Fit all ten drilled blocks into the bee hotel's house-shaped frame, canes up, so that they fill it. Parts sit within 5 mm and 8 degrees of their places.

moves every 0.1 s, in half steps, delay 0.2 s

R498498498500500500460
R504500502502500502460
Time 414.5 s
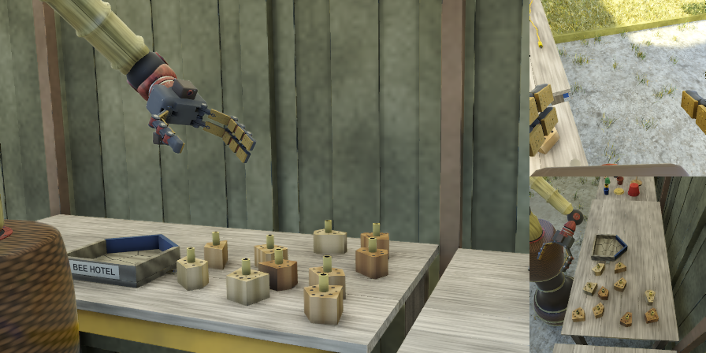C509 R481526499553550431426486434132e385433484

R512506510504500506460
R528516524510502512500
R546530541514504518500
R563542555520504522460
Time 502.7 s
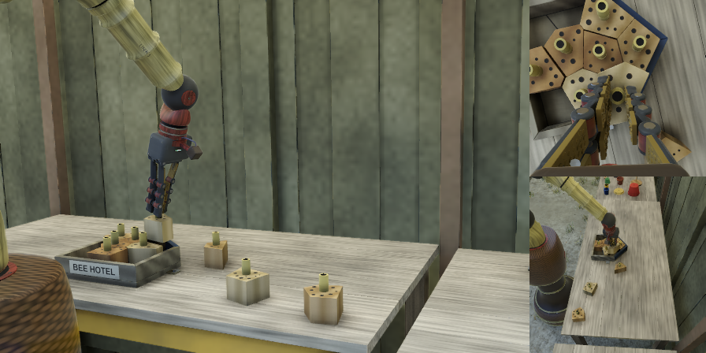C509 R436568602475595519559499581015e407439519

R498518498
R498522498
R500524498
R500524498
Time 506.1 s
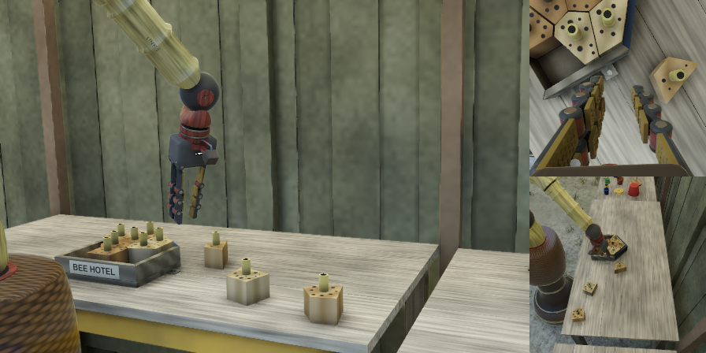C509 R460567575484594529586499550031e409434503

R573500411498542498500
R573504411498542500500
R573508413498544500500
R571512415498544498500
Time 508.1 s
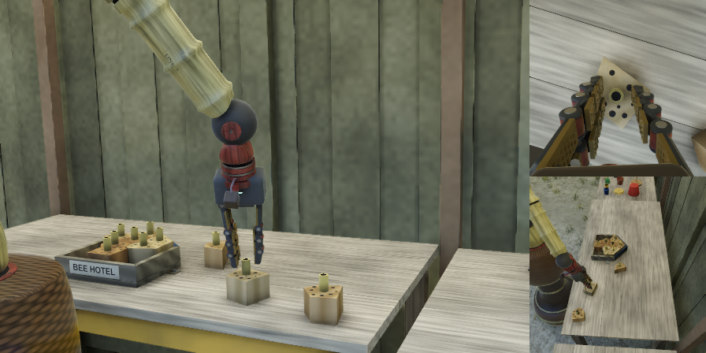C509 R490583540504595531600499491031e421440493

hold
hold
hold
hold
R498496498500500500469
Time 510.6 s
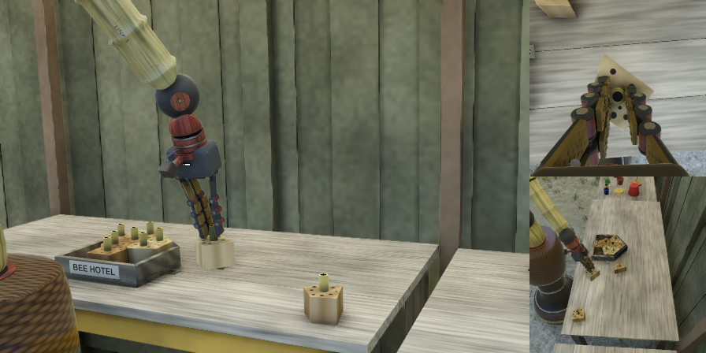C509 R468568551518595527585498448015e398425492

R436496533500536502500
R434496533500536502500
R430496535500536502500
R428496537502538502500
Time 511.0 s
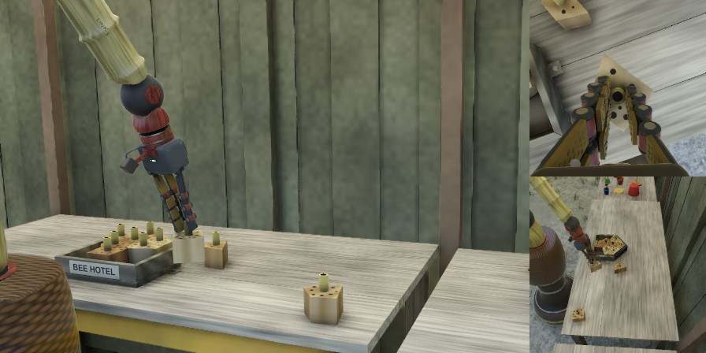C509 R453567560525595520567498426015e392422494

R422498541502544500500
R413498545502550500500
R413498547502548502500
R421498543502540502500
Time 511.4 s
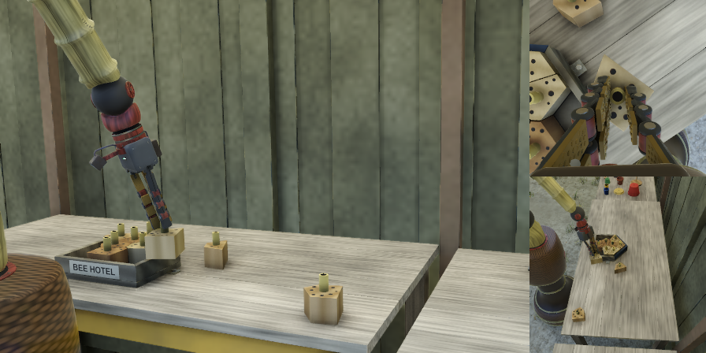C509 R440567567530595514546498411015e386426495

R440498531502526502500
R460498518
R480498508
R492498500
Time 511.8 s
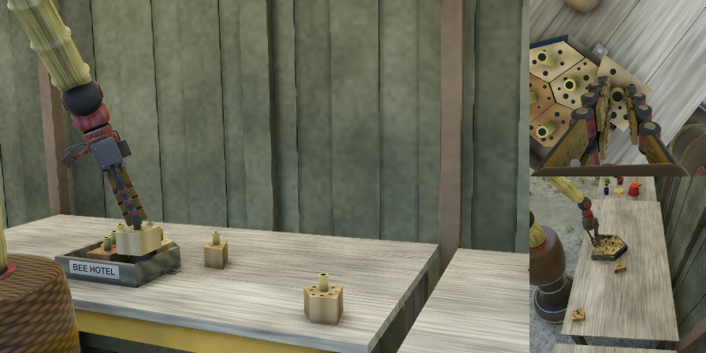C509 R425567576532594507524499403015e383428499

hold
hold
hold
hold
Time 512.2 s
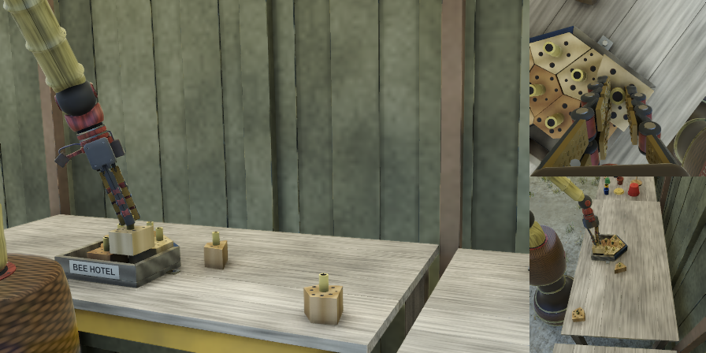C509 R423567576531595508524500403015e383428499

R502496498
R504496498
hold
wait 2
R500500498
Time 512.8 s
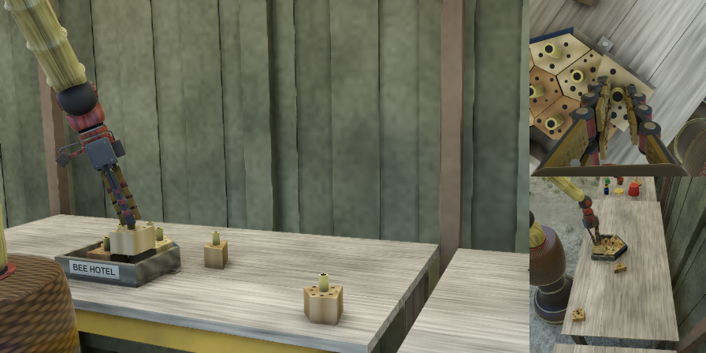C509 R423567576531595508524500403015e383428499

R500502498
R502508498
R502512498
R502518498
R500522498
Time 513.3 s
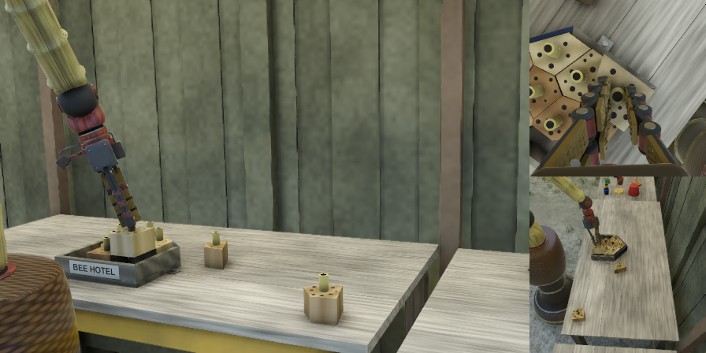C509 R423569576531595507524500403015e383429501

R500524498
R500526496
R502526496
R502524498
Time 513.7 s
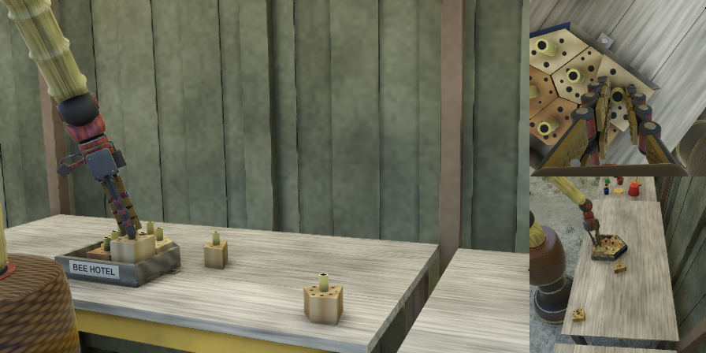C509 R423575576531595507524500403015e384431504

R502520498
R502518496
R502510498
R502506496
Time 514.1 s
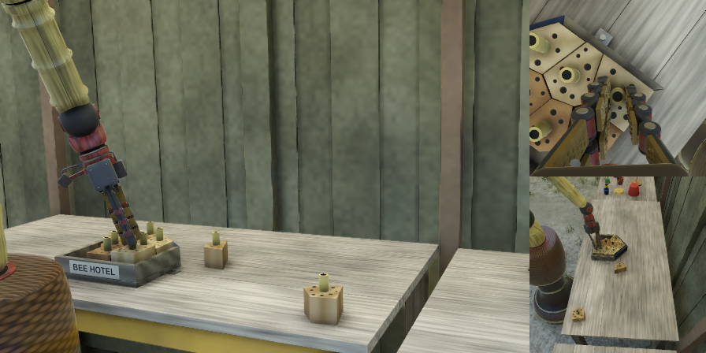C509 R423580577531595508524500403015e385433507

hold
R502500496
hold
hold
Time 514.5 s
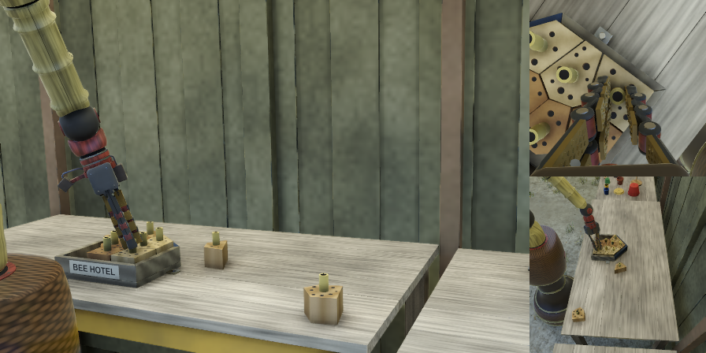C509 R423581577531595508524500403015e385434507

R502498498500500500516
hold
hold
hold
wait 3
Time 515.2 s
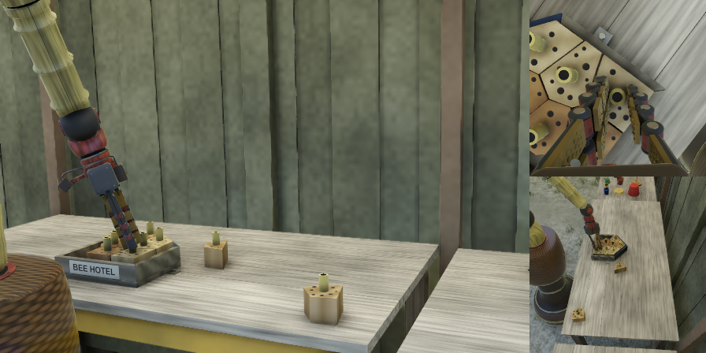C509 R423581577531595508524500403027e385434508

hold
R500490498
R500476498
R512458490
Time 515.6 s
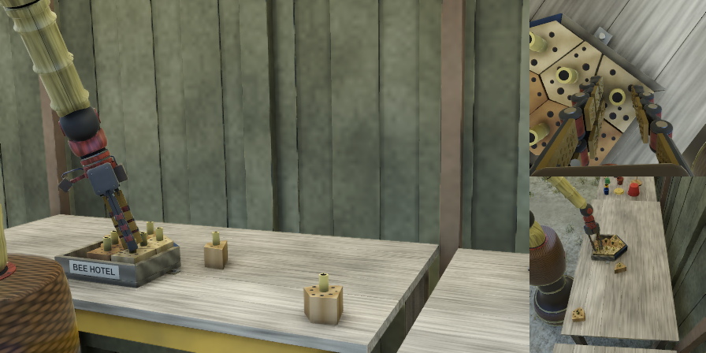C509 R423580577531595508524500403032e385434507

R532446478500496500500
R558450461500488500500
R579466447500478500500
R595482439500470500500
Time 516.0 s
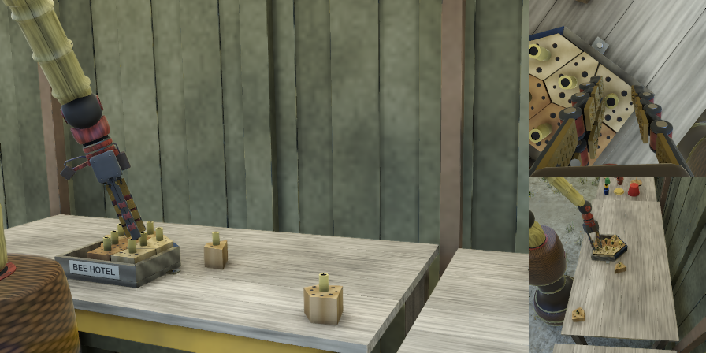C509 R431571571531595510529500404032e385429500

R599490437500464500500
R595494439500462498500
R585496445500466498500e526494488
R577496449498468498500
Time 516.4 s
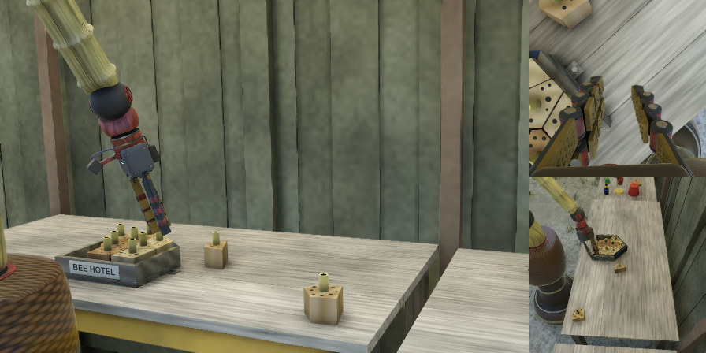C509 R448569561528595517549501413032e390424494

R571496453498470498500
R569496453500472498500
R569498455500472498500
R575498451500470498500
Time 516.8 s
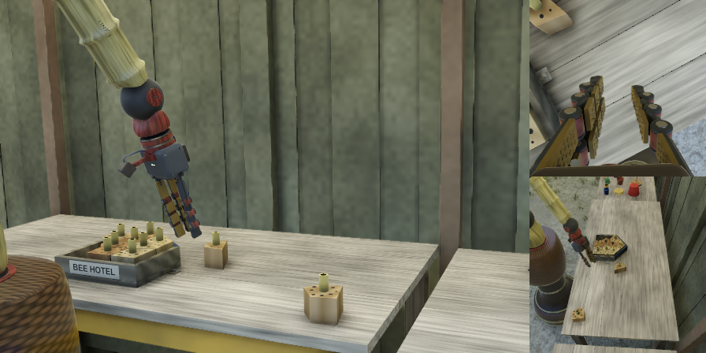C509 R465569550523595523568501427032e396423493

R579498447500466498500
R587498441500464498500
R591496439500462498500
R595496437498460498500
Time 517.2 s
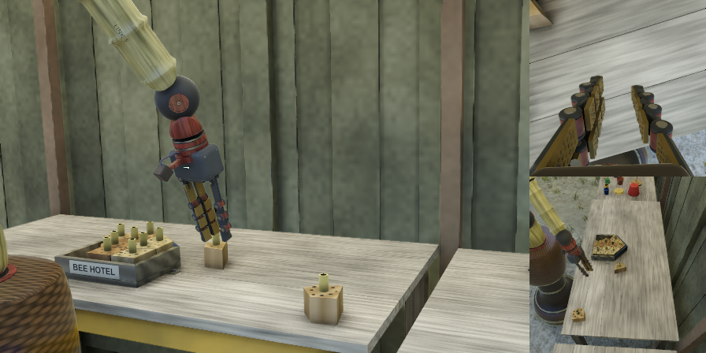C509 R480569541519594527581501442032e404427490

R597498437498460498500
R597500437500460498500
R595498437500460496500
R593498437500460496500
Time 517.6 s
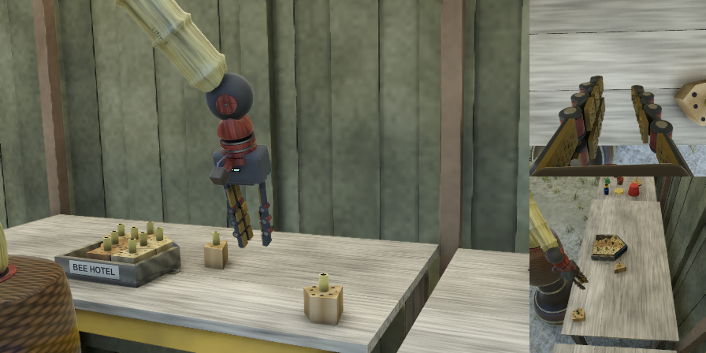C509 R502570526509594532595501470032e418433487

R593502437500460496500
R585508443500464498500
R573510451500468498500
R548512467500478498500
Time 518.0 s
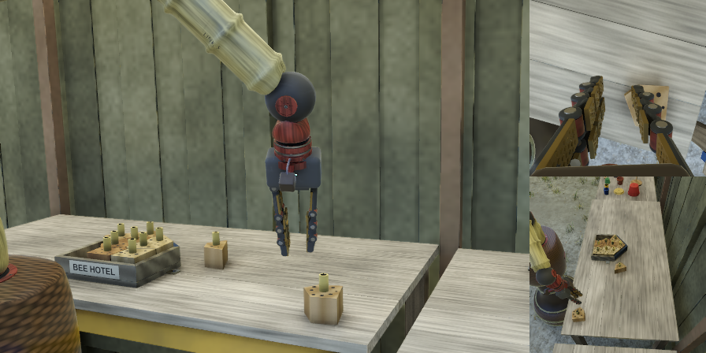C509 R521571514501594533600500497032e435441483

R522516482500488498500
R506510494
R498502498
hold
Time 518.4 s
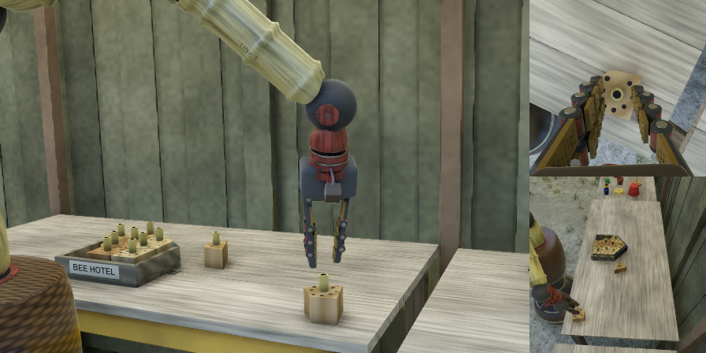C509 R526574511499594533600500505032e443446481

hold
hold
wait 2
R496496500
R494496500
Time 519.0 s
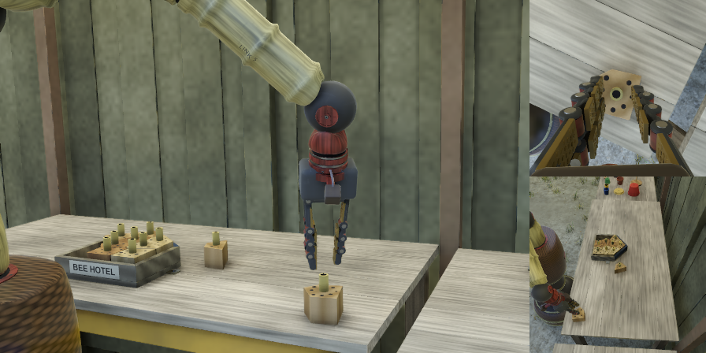C509 R526574511499594533600500505032e442446481

hold
hold
hold
R500508498
